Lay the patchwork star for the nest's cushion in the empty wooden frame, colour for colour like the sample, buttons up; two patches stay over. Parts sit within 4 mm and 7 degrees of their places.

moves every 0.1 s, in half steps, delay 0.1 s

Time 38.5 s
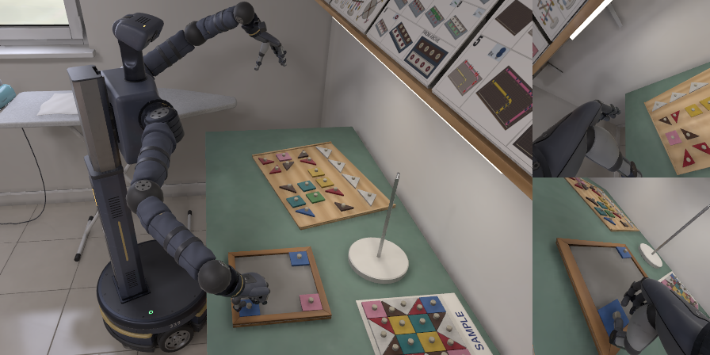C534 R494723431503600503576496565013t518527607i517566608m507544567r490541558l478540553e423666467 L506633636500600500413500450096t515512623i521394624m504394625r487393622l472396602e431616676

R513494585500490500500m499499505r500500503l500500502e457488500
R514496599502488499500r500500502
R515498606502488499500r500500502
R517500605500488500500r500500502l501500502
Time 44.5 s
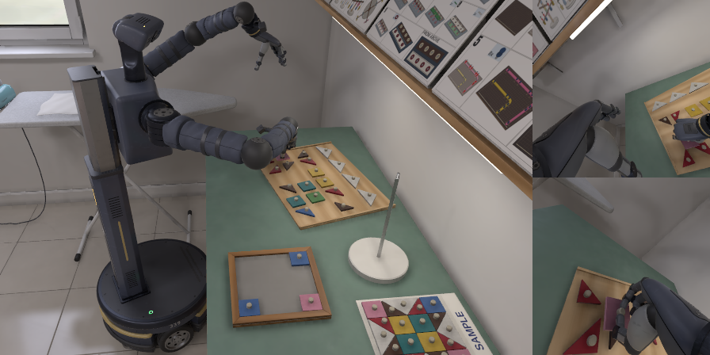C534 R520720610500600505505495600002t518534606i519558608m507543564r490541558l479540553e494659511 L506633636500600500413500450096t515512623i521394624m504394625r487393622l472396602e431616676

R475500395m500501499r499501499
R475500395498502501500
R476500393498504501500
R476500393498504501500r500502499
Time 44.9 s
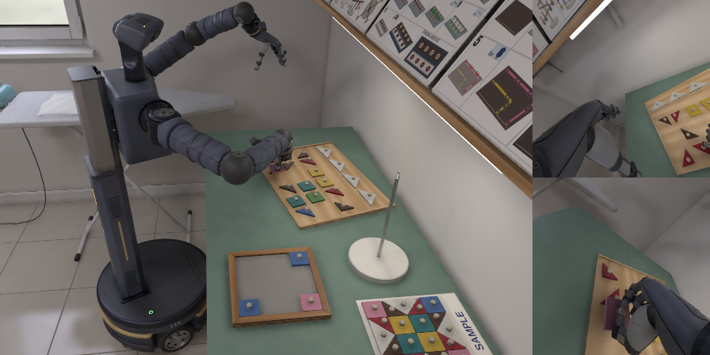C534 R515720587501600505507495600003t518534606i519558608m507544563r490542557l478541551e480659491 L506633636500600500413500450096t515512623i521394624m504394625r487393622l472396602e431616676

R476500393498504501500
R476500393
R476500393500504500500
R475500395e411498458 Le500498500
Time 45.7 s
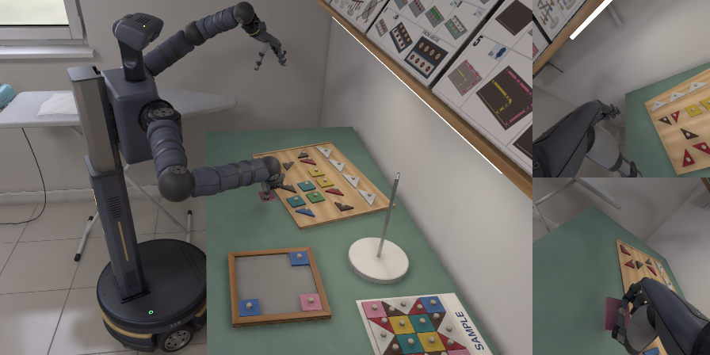C534 R505720541501600505513495599003t518534606i519558608m507544563r490543556l478541551e442657469 L506633636500600500413500450096t515512623i521394624m504394625r487393622l472396602e431616676

R476500393498504501500e429504488
R477500395e434508494
R476500393500504500500
R476500393500504500500
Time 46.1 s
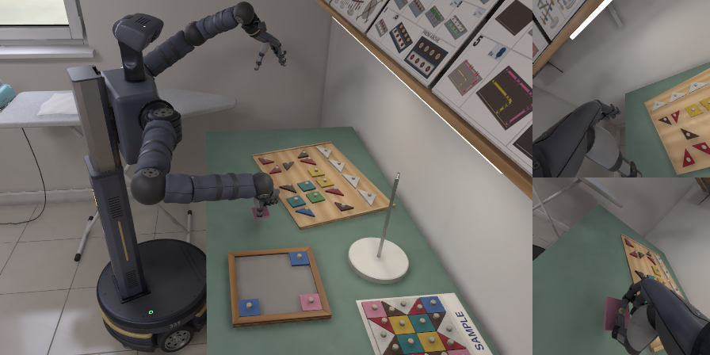C534 R500720518501600505516495599003t518534606i519558608m507544563r490543556l478541551e426657466 L506633636500600500413500450096t515512623i521394624m504394625r487393622l472396602e431616676

R476500393498504501500
R477500395
R477500395498504501500
R477502395
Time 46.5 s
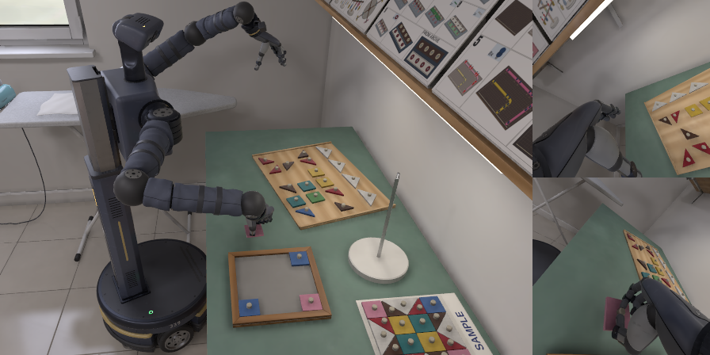C534 R495720495501600505518495598003t518534606i519558608m507544563r490543556l478541551e417658466 L506633636500600500413500450096t515512623i521394624m504394625r487393622l472396602e431616676

R480504406498502501500
R482508425498502501500
R489514448
R494520468500502500500
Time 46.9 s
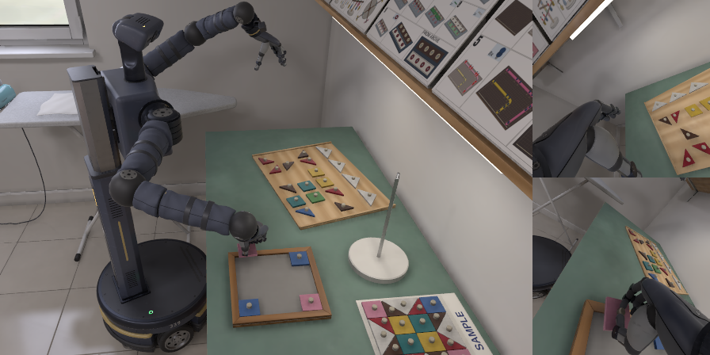C534 R490721475501600505521495598003t518534606i519558608m507544563r490543556l478541551e414659466 L506633636500600500413500450096t515512623i521394624m504394625r487393622l472396602e431616676

R498518486
R499514496
R500508500497500500500
hold
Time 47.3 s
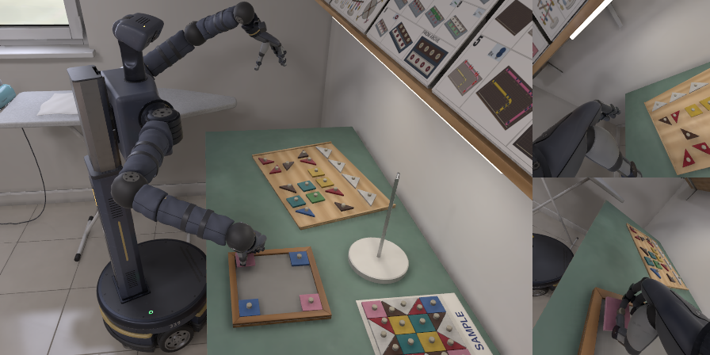C534 R490724471501600505521495598003t518534606i519558608m507544563r490543556l478541551e415660466 L506633636500600500413500450096t515512623i521394624m504394625r487393622l472396602e431616676

hold
hold
R500502500500504500500
R500504500500508500500
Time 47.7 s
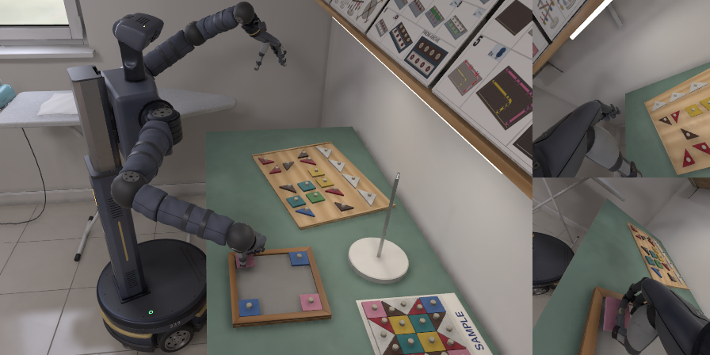C534 R490725471501600504522496598003t518534606i519558608m507544563r490543556l478541551e415660466 L506633636500600500413500450096t515512623i521394624m504394625r487393622l472396602e431616676

R500506500
R501510502
R501512502
R500510500
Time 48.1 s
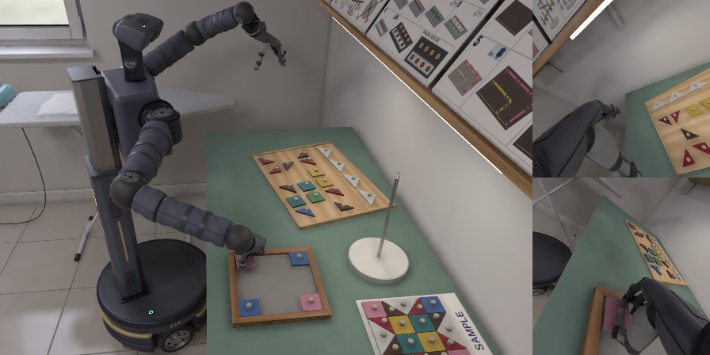C534 R490727471501600504525496597003t518534606i519558608m507544563r490543556l478541551e415660466 L506633636500600500413500450096t515512623i521394624m504394625r487393622l472396602e431616676

R497506503
R495504504
R494502505
R494502505
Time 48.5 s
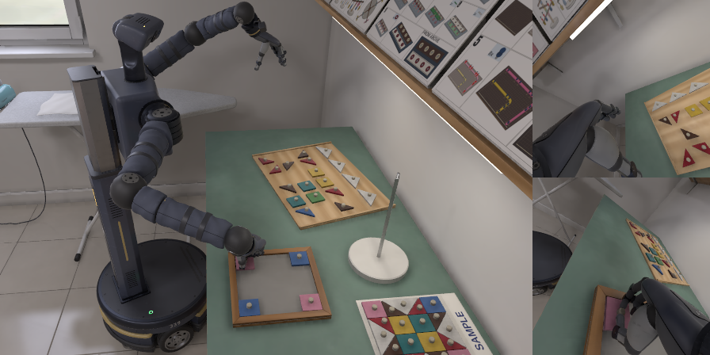C534 R489728471501600504525496597003t518534606i519558608m507544563r490543556l478541551e414661466 L506633636500600500413500450096t515512623i521394624m504394625r487393622l472396602e431616676

hold
hold
hold
R498498501t501504498i501495498
Rt500501499i500498499
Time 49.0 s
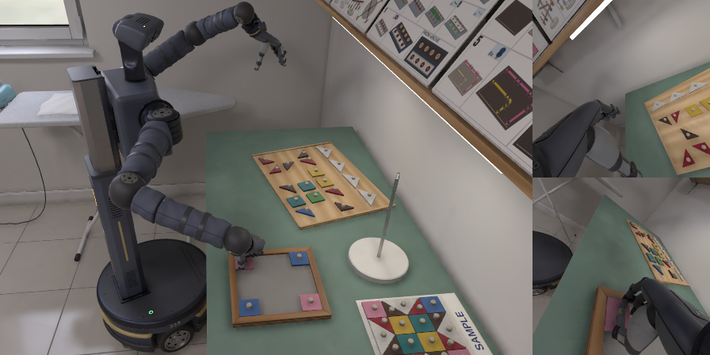C534 R489728471501600504525496597003t517534606i519558608m507544563r490543556l478541551e414661466 L506633636500600500413500450096t515512623i521394624m504394625r487393622l472396602e431616676

R498498501t500499500i500501500
R498496501t500497501i500502500
R498488501t500496500i500503500
R501482502t500495501i500504499
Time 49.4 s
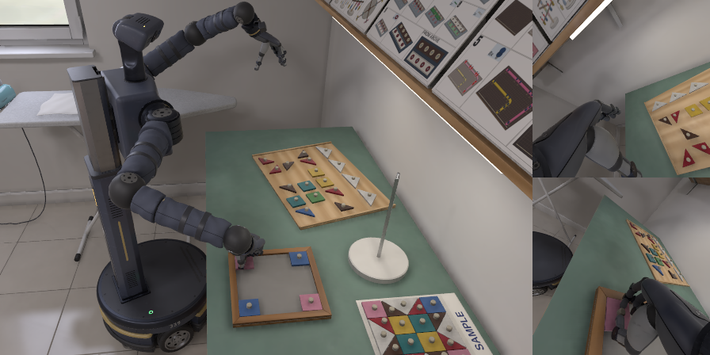C534 R489728472501600504525496597006t517531607i519560608m507544563r490543556l478541551e414661466 L506633636500600500413500450096t515512623i521394624m504394625r487393622l472396602e431616676

R504476505t500496500i499506500m500499505r500498503l500500503
R511474509500502500500i499505500m500500506r500499503l500499503
R531480523500506500500t500500499m500500507r500498506l501498506
R553488539500510500500m500500506r500499504
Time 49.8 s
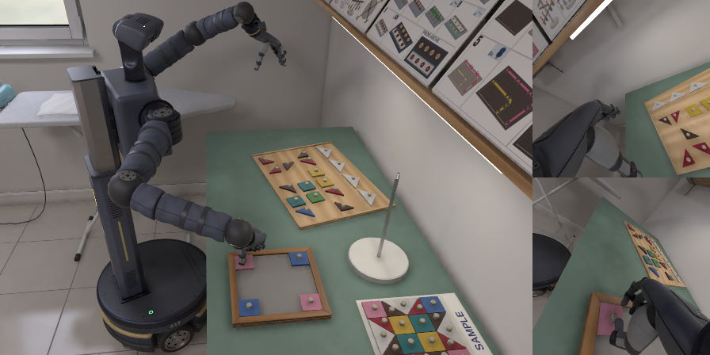C534 R490723473501600504526496596013t517527607i518566608m507544568r490542559l478541554e413659466 L506633636500600500413500450096t515512623i521394624m504394625r487393622l472396602e431616676

R567496553500514500500m500499505l500500503
R577498561500520500500m500500503r500500502l500500502
R581498562500522500500r500500502l500500502
R582498564502522499500r500500502
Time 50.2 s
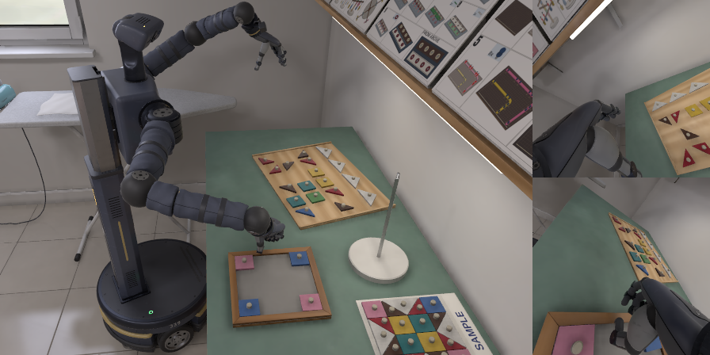C534 R505722485501600504537496593013t517527606i518566608m507543574r490541563l478540558e421659466 L506633636500600500413500450096t515512623i521394624m504394625r487393622l472396602e431616676

R582500564500524497500r500500502
R581500562499524498500
R581500562500522500500r500499501
R582500564502522499500
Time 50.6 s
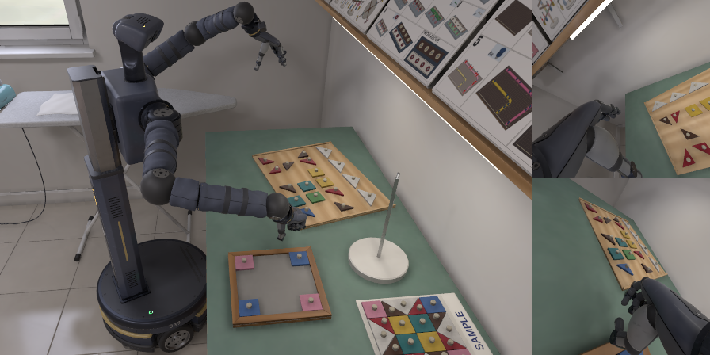C534 R523722498502600504552496585013t517527606i518566608m507544574r490541565l478539559e434658467 L506633636500600500413500450096t515512623i521394624m504394625r487393622l472396602e431616676

R582498564500522497500
R581498562499522498500
R581498562499524498500
R581500562499524498500
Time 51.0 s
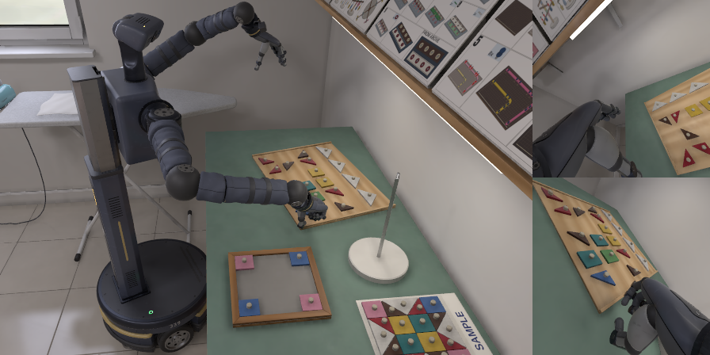C534 R541722512502600504566496575013t517527606i518566608m507544574r490540566l478539559e449657471 L506633636500600500413500450096t515512623i521394624m504394625r487393622l472396602e431616676

R582500564499522498500
R581500562499522498500
R581500562499522498500
R582500561499524498500
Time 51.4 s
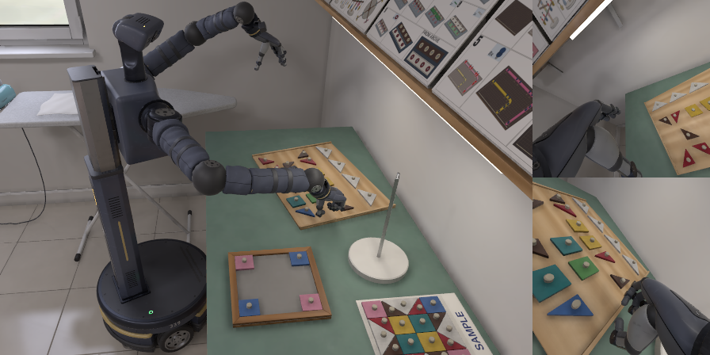C534 R558722526503600503577496563013t517527606i518566608m507544574r490540566l478539559e465658479 L506633636500600500413500450096t515512623i521394624m504394625r487393622l472396602e431616676

R584498562499524498500e572502559
R582498561499522498500e572496564
R582498561499522498500
R582498561499524498500
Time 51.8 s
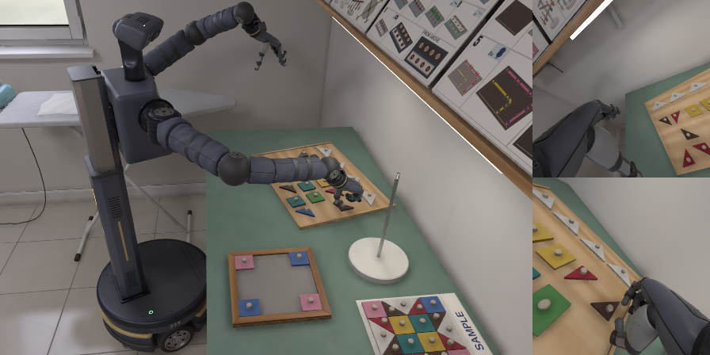C534 R575722539503600502587496550013t517527606i518566608m507544574r490540566l478539559e481659492 L506633636500600500413500450096t515512623i521394624m504394625r487393622l472396602e431616676

R582500561499524498500
R581502559499522498500
R571508555499520498500
R561516545499518498500
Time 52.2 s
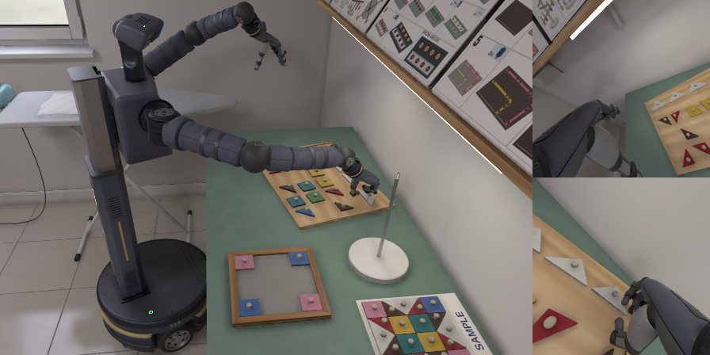C534 R593722553503600502594496535013t517527606i518566608m507544574r490540566l478539559e494660511 L506633636500600500413500450096t515512623i521394624m504394625r487393622l472396602e431616676

R541514528499514498500
R523510514499508498500
R510504502
R503500500499502498500
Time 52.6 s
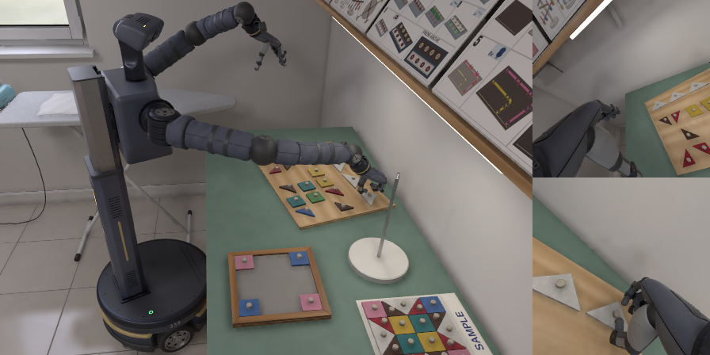C534 R600725559504600502596496527013t517527606i518566608m507544574r490540566l478539559e500664527 L506633636500600500413500450096t515512623i521394624m504394625r487393622l472396602e431616676

hold
hold
R502514499t500504500i500496500
R502526499t500505500i500495500
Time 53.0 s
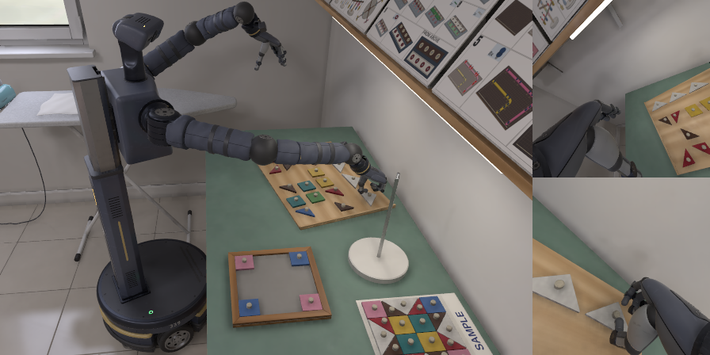C534 R600725559504600501596496526013t517528606i518566608m507544574r490540566l478539559e500664527 L506633636500600500413500450096t515512623i521394624m504394625r487393622l472396602e431616676

R500522500i500495500
R498512501i500495500
Rt500501500i501495500
Rt500502500i501495500
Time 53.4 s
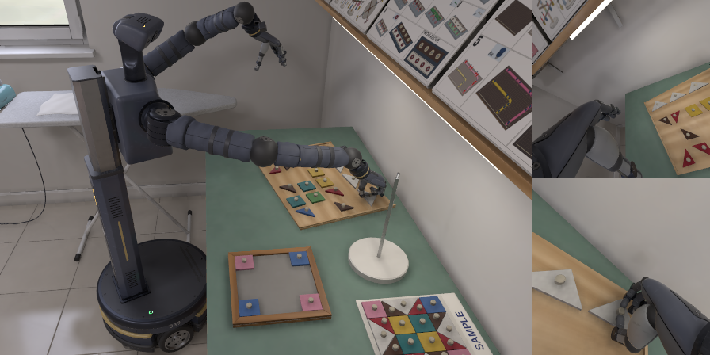C534 R601729559504600501596496526005t517532606i518560608m507544574r490540566l478539559e501666529 L506633636500600500413500450096t515512623i521394624m504394625r487393622l472396602e431616676

Rt500498500i500499500
Rt500501498i500498498m500500499
Rt501504498i501496497m500500497r500500497l501500497
R500498500t501506497i501495497
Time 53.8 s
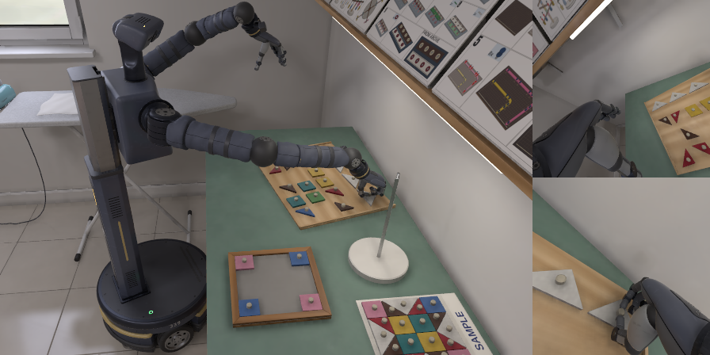C534 R600729559504600501596496526004t517532606i518558608m507544573r490540566l478539559e501666529 L506633636500600500413500450096t515512623i521394624m504394625r487393622l472396602e431616676

R499488498t501505498m500500497r500500497e499484496
R499478498t501505498i501494498m500500497r500500497l501500498e499480493
R496468495t500505498m500500497l500500498
R489464491m500500497r500500497l500500498
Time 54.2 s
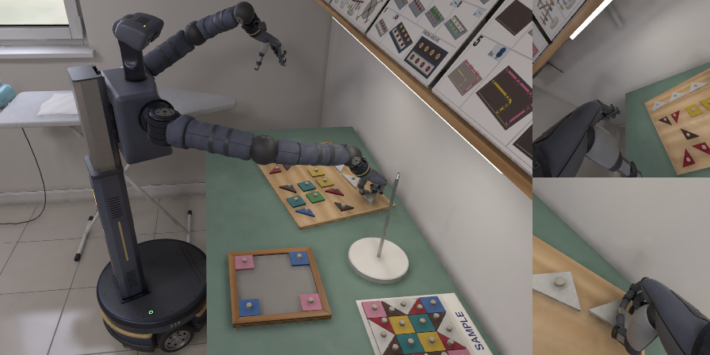C534 R600726559504600501596496527002t518534606i519558608m507544569r490540561l479540556e501664528 L506633636500600500413500450096t515512623i521394624m504394625r487393622l472396602e431616676

R475466477500508500500i501494497m500500497r500500497l500500498
R457474460500520500500
R436484442500532500500m500500497r500501498l500501498
R422494432501540502500
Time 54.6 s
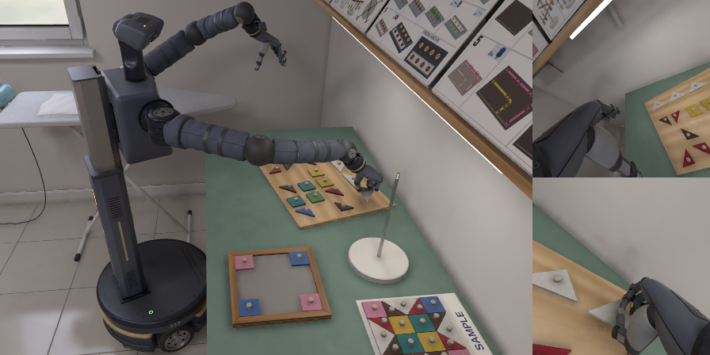C534 R594720552505600500598495517002t518534606i519558608m507544566r490540558l479540553e497658517 L506633636500600500413500450096t515512623i521394624m504394625r487393622l472396602e431616676

R418500428501544502500
R418500428501544502500m500501498r500501499l500501499
R418500428500544500500
R418500428498546501500
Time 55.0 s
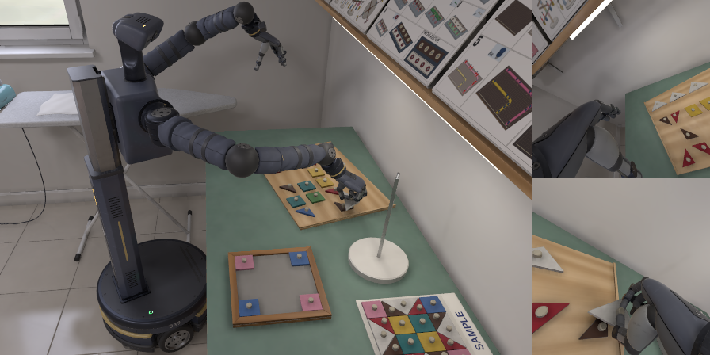C534 R576720537505600500599495485003t518534606i519558608m507545563r490541557l478541552e486655497 L506633636500600500413500450096t515512623i521394624m504394625r487393622l472396602e431616676

R418500428500546503500r499501499
R418500428500546503500
R419502425500544503500
R420500426500544503500
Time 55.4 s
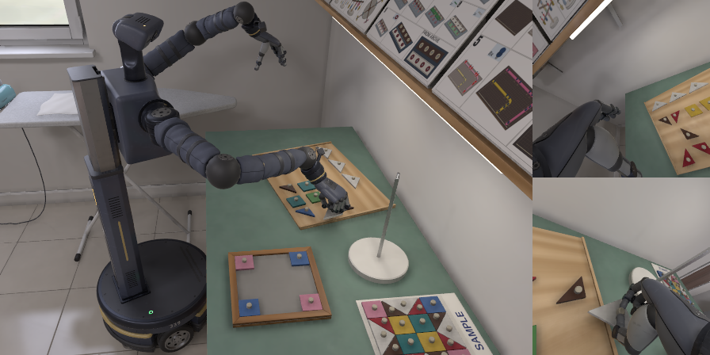C534 R559719521505600498588495453003t518534606i519558608m507545562r490542556l478541551e474657485 L506633636500600500413500450096t515512623i521394624m504394625r487393622l472396602e431616676

R419500425500546503500
R418500428500546503500e441510466
R418502428500544503500e441516469 Le500502500
R420500426500544503500
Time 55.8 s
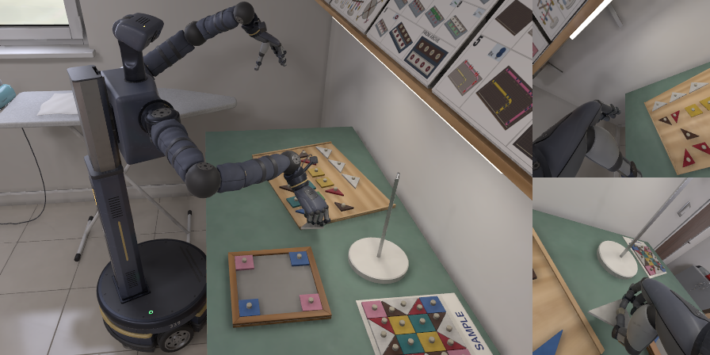C534 R542720505504600497568495427003t518534606i519558608m507545562r490542556l478541551e461658476 L506633636500600500413500450096t515512623i521394624m504394625r487393622l472396602e431616676

R419500425500546503500
R417502423500546503500
R419502425500546503500
R421500428500544503500e439516484
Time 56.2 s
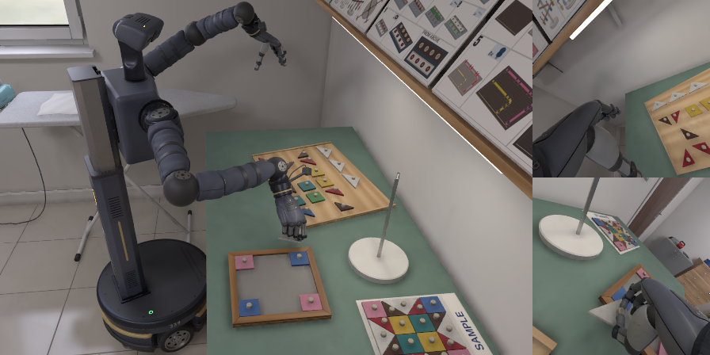C534 R525720489503600496541496409003t518534606i519558608m507545562r490542556l478541551e447661470 L506633636500600500413500450096t515512623i521394624m504394625r487393622l472396602e431616676

R428504436500540503500
R440510446498534501500
R460516463498524501500
R476518479498516501500
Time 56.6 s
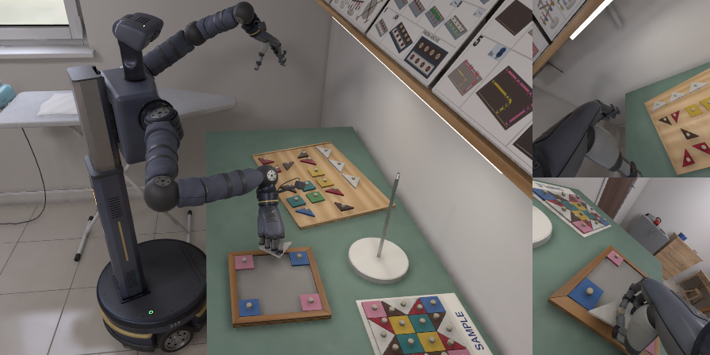C534 R510721476501600496514495401003t518534606i519558608m507545562r490542556l478541551e435664468 L506633636500600500413500450096t515512623i521394624m504394625r487393622l472396602e431616676

R488518489
R496514495
R499508498
hold
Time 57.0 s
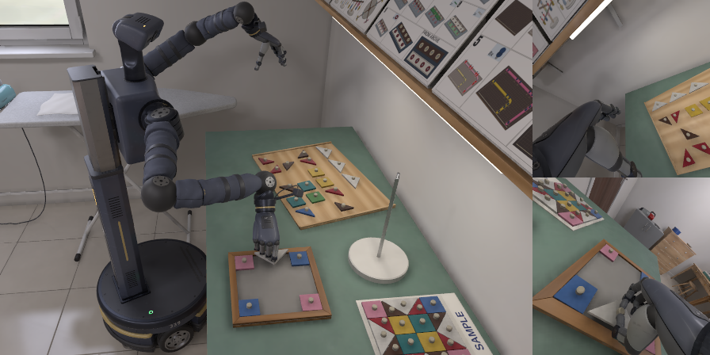C534 R508725474501600495509495401003t518534606i519558608m507545562r490542556l478541551e433664467 L506633636500600500413500450096t515512623i521394624m504394625r487393622l472396602e431616676

hold
hold
R498502501500504500500
R497504500500506500500
R497506500
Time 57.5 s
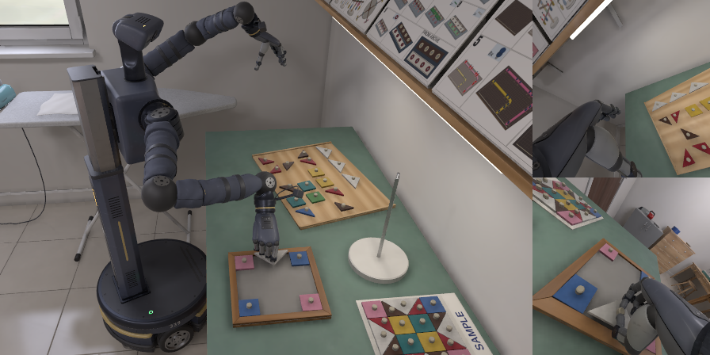C534 R508725474500600495508495400003t518534606i519558608m507545562r490542556l478541551e434663467 L506633636500600500413500450096t515512623i521394624m504394625r487393622l472396602e431616676

R499510498
R500510500
R500510500
R500508503
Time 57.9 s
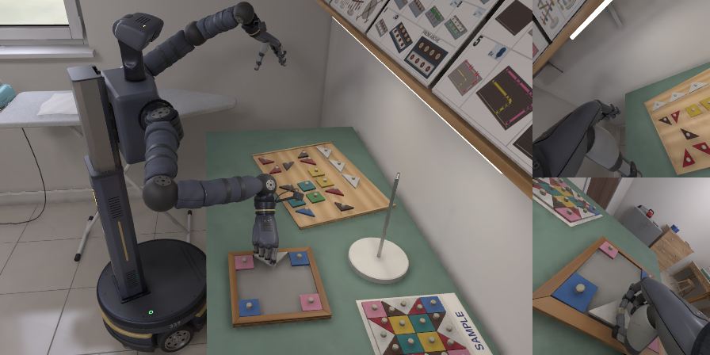C534 R508727474500600495507495400003t518534606i519558608m507545562r490542556l478541551e434663467 L506633636500600500413500450096t515512623i521394624m504394625r487393622l472396602e431616676

R498504504
R497502505
R498502504
hold
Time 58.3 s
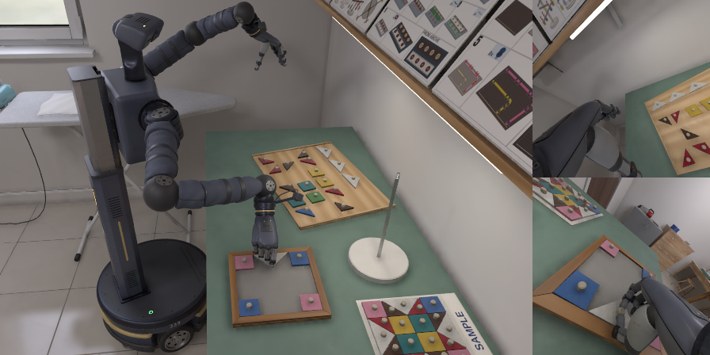C534 R507728474500600495507495400003t518534606i519558608m507545562r490542556l478541551e435663467 L506633636500600500413500450096t515512623i521394624m504394625r487393622l472396602e431616676

R500500503
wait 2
Rt501503498i501495497r500501500
R500498500t500501499i500498499
R500496500t500499500i500501500r500499500
R500494500t500497501i500502500r500499500
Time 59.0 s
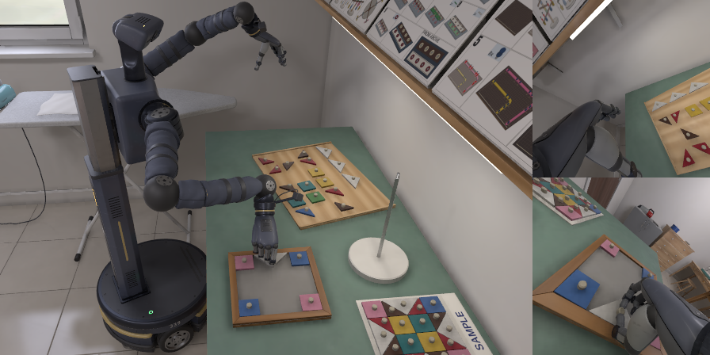C534 R508728475500600495507495400003t518534606i519558608m507545562r490542556l478541551e435663467 L506633636500600500413500450096t515512623i521394624m504394625r487393622l472396602e431616676

R498490501t500496500i500503500
R498482501t500495502i500504500e494506500
R504476505t500496501i499506500m500499505r500499504l500499501e501510502
R511474512t500498500m500499506l501498505e510506502
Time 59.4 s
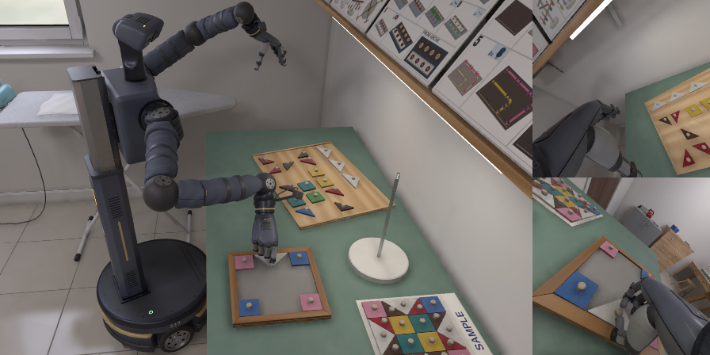C534 R507726475500600495507495400009t518530607i519562608m507545562r490541556l478541551e434664467 L506633636500600500413500450096t515512623i521394624m504394625r487393622l472396602e431616676

R523482533500496500500m500500506r500499507l500499504e531496505
R538490552500492500500m500500506l500499503
R553494570500488500500m500500505r500500504l500500502
R564496582500484500500m500499504r500500502
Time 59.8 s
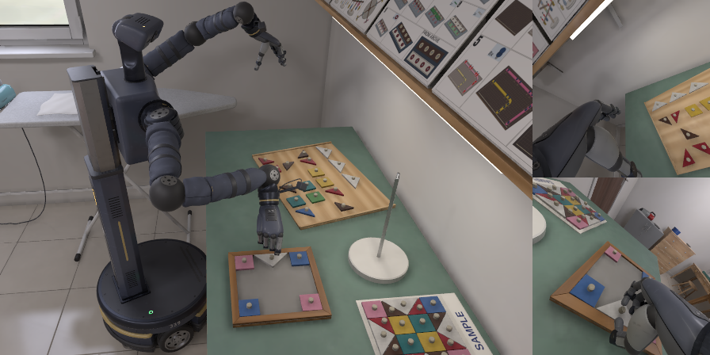C534 R512722481501600495510495401013t518528607i518566608m507544570r490540563l478540556e440663469 L506633636500600500413500450096t515512623i521394624m504394625r487393622l472396602e431616676

R566500588501480502500r500500502l501500502
R565500590500480500500
R563500588500480500500l500500502
R565500587500480500500
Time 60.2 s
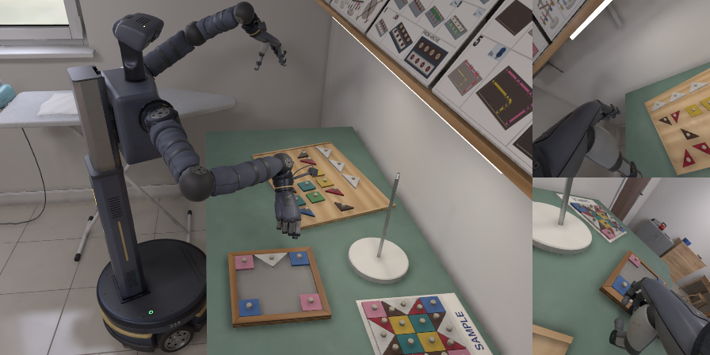C534 R526722500501600495523495403012t518527607i518566608m507543574r490540566l479539558e459659476 L506633636500600500413500450096t515512623i521394624m504394625r487393622l472396602e431616676

R566498588502480499500l500500501
R565498590502480499500e575478559 Le500498500
R565498590500480500500
R566498588500480500500
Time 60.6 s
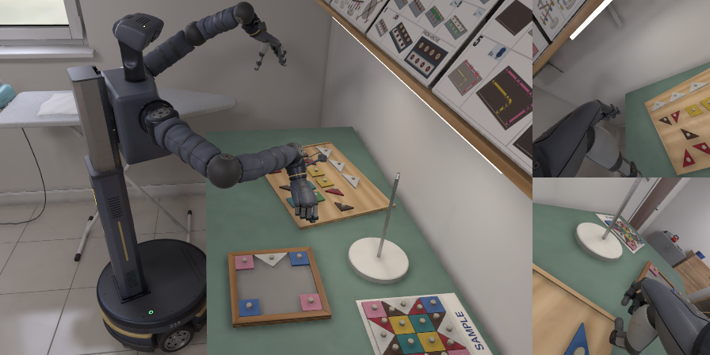C534 R540722519501600496537496407012t518527607i518566608m507543574r490540566l478539559e476656487 L506633636500600500413500450096t515512623i521394624m504394625r487393622l472396602e431616676

R563500588500482500500
R565500587502482499500
R566498588502480499500
R563500588502480499500e547492581
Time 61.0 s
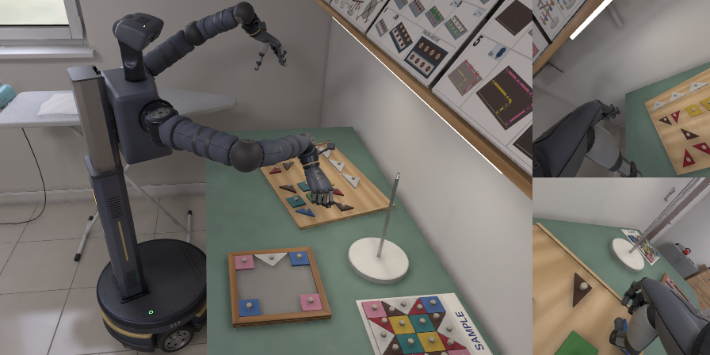C534 R554722538502600496549496413012t518527607i518566608m507543574r490540566l478539559e490653503 L506633636500600500413500450096t515512623i521394624m504394625r487393622l472396602e431616676

R563498588500480497500
R566498588499480498500
R566498588500480500500
R565500587502480499500
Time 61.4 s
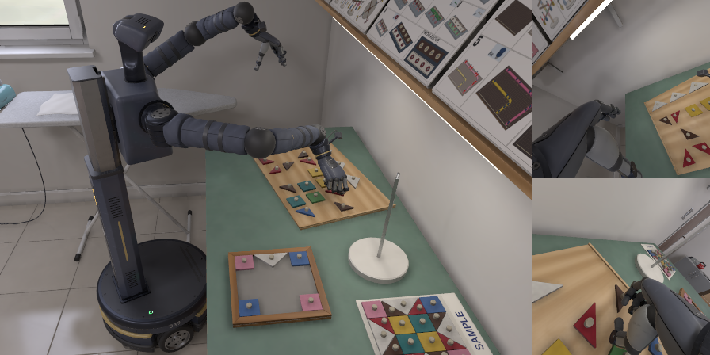C534 R568722557502600496562496421012t518527607i518566608m507543574r490540566l478539559e499653521 L506633636500600500413500450096t515512623i521394624m504394625r487393622l472396602e431616676

R565500587502480499500
R564502585500480497500e516514600
R556510576500482497500e509518598
R545516561500486497500
